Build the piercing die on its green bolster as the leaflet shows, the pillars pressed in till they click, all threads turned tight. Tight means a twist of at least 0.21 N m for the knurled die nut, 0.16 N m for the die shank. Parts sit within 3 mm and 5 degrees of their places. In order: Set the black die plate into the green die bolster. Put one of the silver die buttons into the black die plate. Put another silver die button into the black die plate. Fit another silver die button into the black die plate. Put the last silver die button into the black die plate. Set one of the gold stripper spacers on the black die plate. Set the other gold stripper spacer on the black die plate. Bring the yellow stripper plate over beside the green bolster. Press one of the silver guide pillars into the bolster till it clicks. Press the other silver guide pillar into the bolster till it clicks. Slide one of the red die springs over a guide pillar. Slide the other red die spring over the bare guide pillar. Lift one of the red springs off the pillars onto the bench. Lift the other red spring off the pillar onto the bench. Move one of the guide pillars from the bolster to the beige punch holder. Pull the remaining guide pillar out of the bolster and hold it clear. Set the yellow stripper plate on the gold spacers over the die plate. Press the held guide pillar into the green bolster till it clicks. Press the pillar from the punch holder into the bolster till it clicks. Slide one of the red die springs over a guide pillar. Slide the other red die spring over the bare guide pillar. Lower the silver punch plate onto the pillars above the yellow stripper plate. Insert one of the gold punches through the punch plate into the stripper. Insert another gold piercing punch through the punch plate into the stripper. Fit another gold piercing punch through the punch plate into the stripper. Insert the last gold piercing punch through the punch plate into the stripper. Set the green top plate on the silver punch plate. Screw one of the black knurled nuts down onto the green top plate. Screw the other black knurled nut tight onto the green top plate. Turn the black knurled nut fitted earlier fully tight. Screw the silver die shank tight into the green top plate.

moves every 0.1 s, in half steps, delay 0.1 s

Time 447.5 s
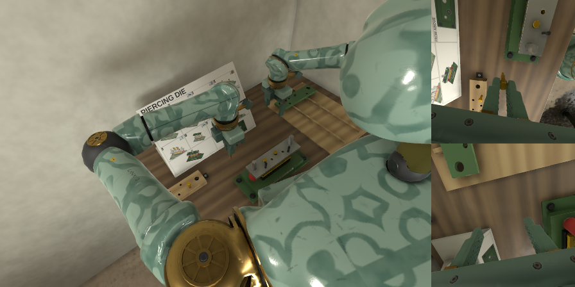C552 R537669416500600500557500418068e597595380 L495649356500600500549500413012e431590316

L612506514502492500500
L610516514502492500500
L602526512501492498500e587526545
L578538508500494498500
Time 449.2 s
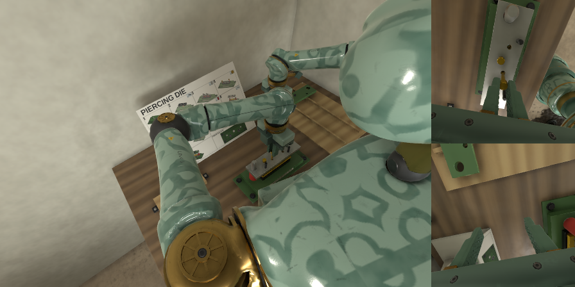C552 R537669416500600500557500418068e597595380 L527662359501600498557498418012e460599334

L500506498
hold
hold
hold
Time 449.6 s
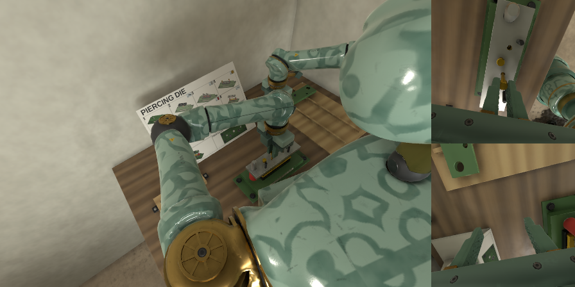C552 R537669416500600500557500418068e597595380 L527664359501600498557498418012e460600334

L500528500
L500554500
L500546498
L500518498
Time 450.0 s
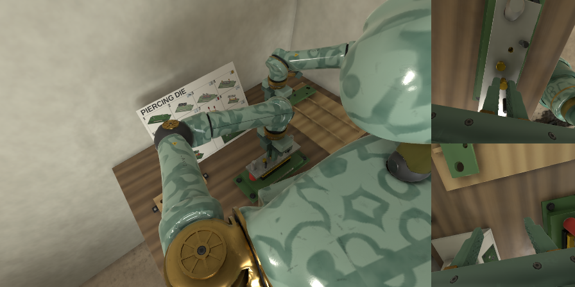C552 R537669416500600500557500418068e597595380 L527671359501600498557498418012e461604333

L500502498500500500500
L500500498500500500512
hold
hold
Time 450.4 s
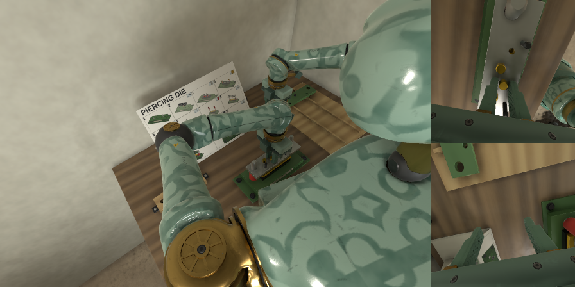C552 R537669416500600500557500418068e597595380 L527672359501600498557498418018e461605333

hold
L500494500
L498474499500504500500
L491450496500508500500
L468436493500512500500
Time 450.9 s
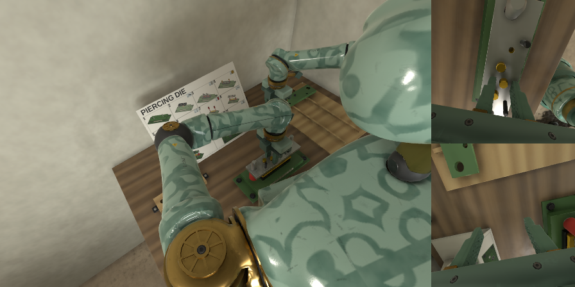C552 R537669416500600500557500418068e597595380 L527670359501600498556498417024e460604333

L440436490500516500500
L418458485500516500500
L405480482500516500504e419494454
L398500479500518502500e418510444
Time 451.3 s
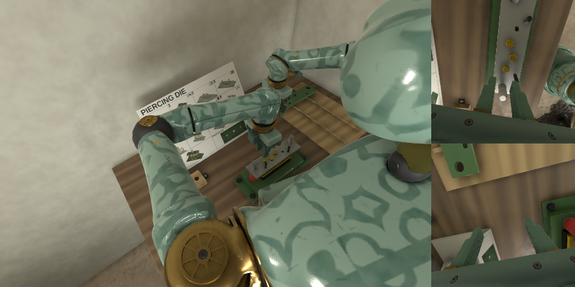C552 R537669416500600500557500418068e597595380 L516658357501600499547499412024e449596329

L398514479500518502500
L401522481500518500500
L403528480498518500500
L403532480500516502500
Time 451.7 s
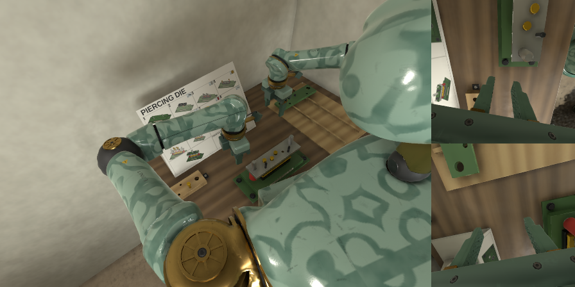C552 R537669416500600500557500418068e597595380 L494660354501600500535499406028e432599316

L407534481500516502500
L407536481500518502500
L407540483500518500500
L407542483502516500500
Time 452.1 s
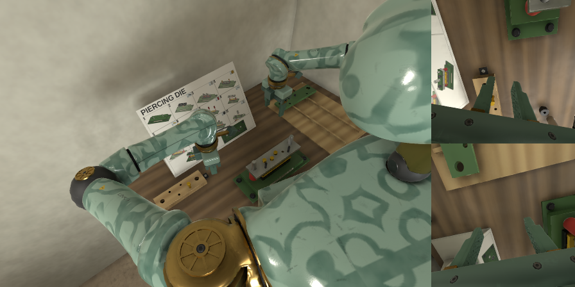C552 R537669416500600500557500418068e597595380 L473667350500600500522500403028e421603301

L411540482502516501500
L426536485500514502500
L446526490500510500500
L472514494500506500500
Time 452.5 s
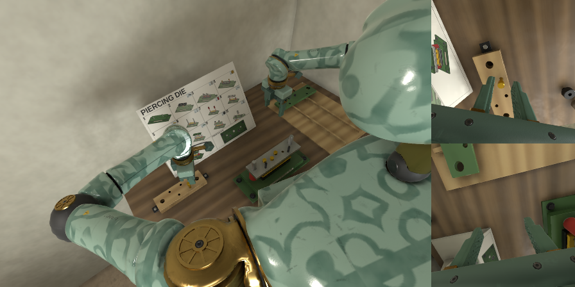C552 R537669416500600500557500418068e597595380 L456675347500600500512500401028e416606288

hold
hold
hold
hold
hold
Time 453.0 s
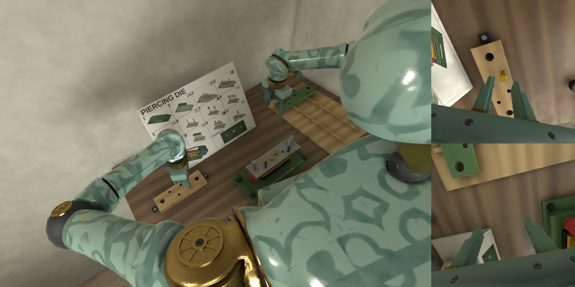C552 R537669416500600500557500418068e597595380 L451678346500600500508500400028e415606286

hold
L502500500
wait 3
L500514498
L500530498
L500532498
